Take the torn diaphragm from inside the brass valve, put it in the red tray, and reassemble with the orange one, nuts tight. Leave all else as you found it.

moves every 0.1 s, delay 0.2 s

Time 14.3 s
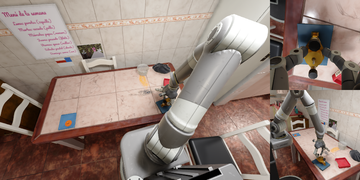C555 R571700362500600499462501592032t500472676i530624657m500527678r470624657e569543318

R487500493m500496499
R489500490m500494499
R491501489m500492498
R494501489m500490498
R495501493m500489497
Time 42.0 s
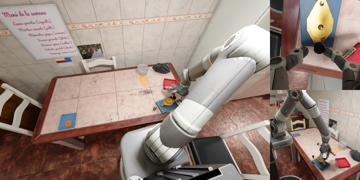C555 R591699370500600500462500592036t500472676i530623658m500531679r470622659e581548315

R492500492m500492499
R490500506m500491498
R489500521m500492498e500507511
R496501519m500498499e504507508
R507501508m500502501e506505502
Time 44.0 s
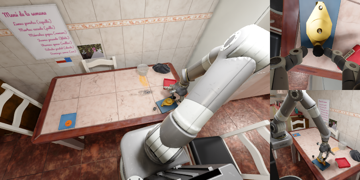C555 R589700369500600500461500592037t500470676i530623658m500531679r470622659e581548315

R490500507m500493498
R489500521m500493498
R496500519m500498499
R507500508m500501500
R514499504t500501500m500502501
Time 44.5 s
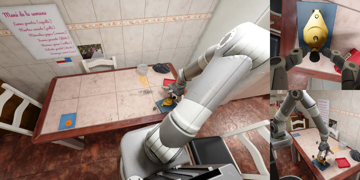C555 R584700371500600500461500592032t500470676i530623658m500526677r470622659e578548318

R515500506
R512500510t500504500
R510500511
R507500513t500506499
R505500509t500507499
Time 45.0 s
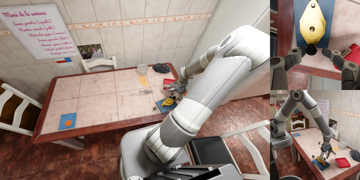C555 R589700375500600499462501592037t500467677i530623658m500527678r470623659e581550318

R508500489t500507498
R511500470
R505499475t500501499
R495499493t500498500
R488501500
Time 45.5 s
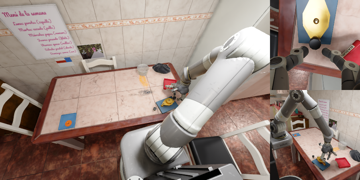C555 R594700372500600500461500592031t500473675i530623658m500527678r470623659e583550316

R486500498
R487500494
R488501492m500495499
R490501490
R492500492m500492498
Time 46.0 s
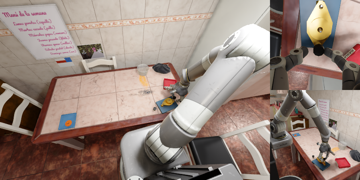C555 R590699369500600500462500592037t500472675i530623658m500532679r470623659e580548316

R490500507
R489500521m500492498e500507511
R496500519m500498500e503507507
R507500508m500502501
R513499504m500503501
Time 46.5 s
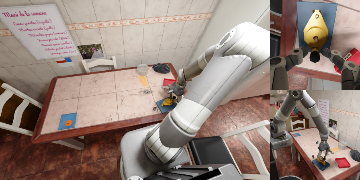C555 R584700371500600500462500592030t500471675i530623658m500525677r470623659e579548318

R514500505
R509500500t500503500
R502500493m500501500
R500499493t500503500
R500500497t500501500
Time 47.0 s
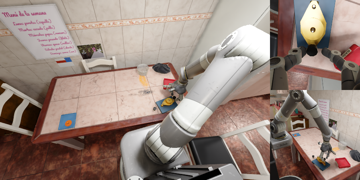C555 R588699373500600500462500592034t500469676i530623658m500526678r470623659e581549317

hold
hold
R500499500500522500500
R500499500500544500500
R500500501500550500500
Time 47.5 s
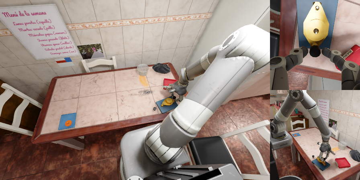C555 R589699371500600500462500592033t500471676i530623658m500527678r470623659e581548316

R500500500500547500500t500504500m500496500r500502498
R500500499500529500500t500505500m500495500
R500500500500510500500t500505500m500495500
R500500500500502500500t500505500m500495500
R500500500500496500500t500501500m500499500
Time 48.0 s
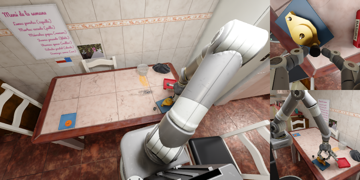C555 R589699371500600500538500593028t500473676i530623658m500525678r470622659e574547321

R500500500500478500500t500506498i500499500m500490497r500501499
R500500500500459500500t500512495i500496503m500481492r500498502
R500499500500449500500t500516493i500493506m500475489r500494505
R500498500500446500500i500493505r500492506e519504488
R500498500500446500500t500516494i500494504m500475490r500491506
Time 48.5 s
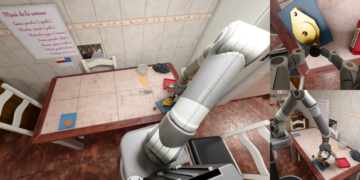C555 R589699372500600500508500600023t500476676i530619662m500522678r470621661e576547319

R500498500500447500500i500495504r500494504
R500497500500448500500i500492505r500498501
R500497500500453500500i500492505
R500497500500472500500i500495503r500503498
R500498500500491500500i500496502
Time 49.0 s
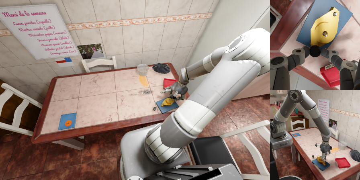C555 R589699371500600500418500557021t500477675i530609669m500521678r470605672e586550313

hold
Ri500497502
R500499499i500496502
R499493499
R498487501500501500500i500499500
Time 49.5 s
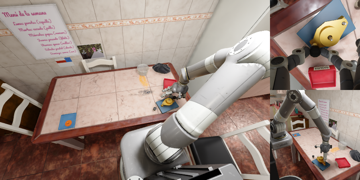C555 R589699372500600500406500535021t500477675i530602673m500521678r470604673e587551312

R489483505500504500500i500499500
R478483509500508500500i500498501
R464489514500513500500
R455496519500517500500i500497501e480498519
R451500521499519500500
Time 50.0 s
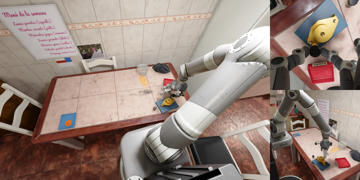C555 R584692374500600500409500541021t500477675i530598675m500521678r470604673e583546311

R452504521500518501500
R458516518500516501500
R467530514500513500500
R480540508501507500500
R492543503501502500500
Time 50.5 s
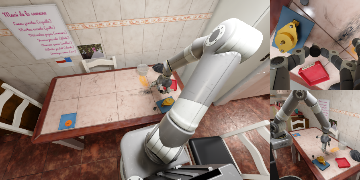C555 R559694384500600499427500569021t500477675i530595676m500521678r470605673e571548324

R499534500
R501522500
R501510499
R500503499
hold
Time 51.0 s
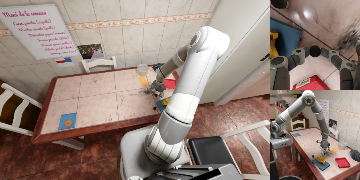C555 R553714386500600499432501573021t500477675i530595676m500521678r470605672e568559339

hold
R500502500500501500500
R500505500
R500506500
R500505500t500512496i500499500m500481493r500502498
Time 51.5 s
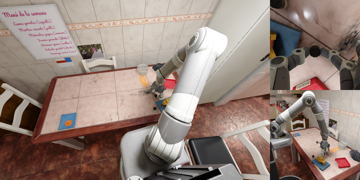C555 R553715386500600500433500574021t500477675i530595676m500521678r470605672e567560340

R500503500500499500500t500504499i500499500m500493498r500501499
R500501500500498500500t500499500i500501500m500501500r500501500
Rt500498500i500501500m500502500
Rt500497500m500503500
Rt500496500m500503500
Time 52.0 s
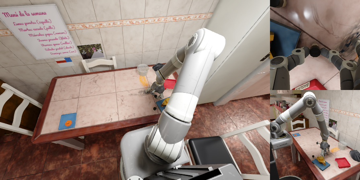C555 R553717386500600500431500573024t500475676i530595676m500523678r470603674e568562341

Ri500502499m500503500
Ri500511494r500508495
Ri500517491r500514491
R500498500t500499500i500517490m500501500r500515489
R500492500i500516489r500511491
R500482500t500496500i500512491m500504500r500508493
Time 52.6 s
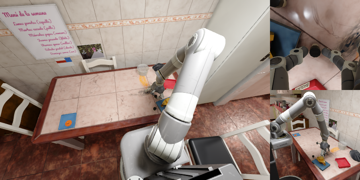C555 R553717386500600500431500573032t500471676i530605671m500527678r470611668e568562341

R501468500t500488500i500510492m500512500
R503458497500501500500t500488500m500512500r500505496e505475472
R511456490500505500500
R522460483500510500500i500501499r500505496
R532476474499514501500i500501499
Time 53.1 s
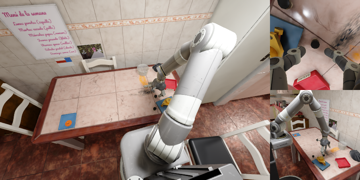C555 R554704386500600500432500573049t500463676i530623658m500536678r470620661e568553332

R539491469499517501500
R541501468499517500500i500502498
R536505471499515500500r500502498
R523511481500510500500
R510515492
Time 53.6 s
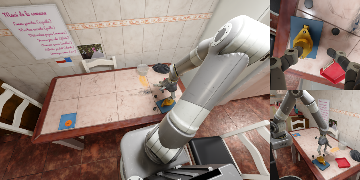C555 R571693372500600500453500588058t500459676i530623659m500540678r470623659e572543315

R502511498
hold
hold
hold
R500506500
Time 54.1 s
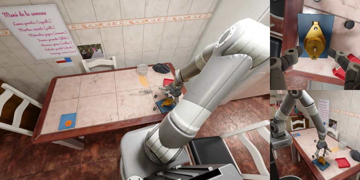C555 R577698367500600500461500592058t500458676i530623659m500540678r470623659e575544315

R500512500
R500514500
R500513500t500504500i500502498m500495500r500502498
R500508500t500505500
R500502501500501500500t500505500m500494500
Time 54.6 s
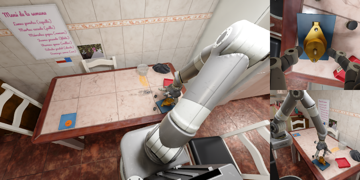C555 R577702367500600500461500592058t500458676i530623659m500540678r470623659e576547318

R500499500t500505500m500494500
Rt500505500m500494500
Rt500501500m500498500
Rt500505499i500501499m500491498r500501499
Rt500510497i500498502m500483495r500498502
Rt500514496i500494505m500477493r500494505
R500499500i500491507r500492507
